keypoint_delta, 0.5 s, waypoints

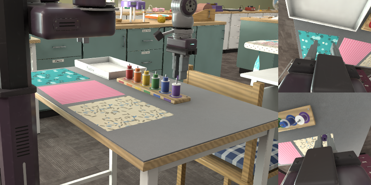R 142 260 1132, 0 100 -1, 59 -1 -81, 19. L -250 218 1610, 0 100 0, 59 0 -80, 46. Base. Camera 378, 1 28 96, 100 -3 0

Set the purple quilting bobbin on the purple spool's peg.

R503506587502499499497500506 L500500500 B500500500
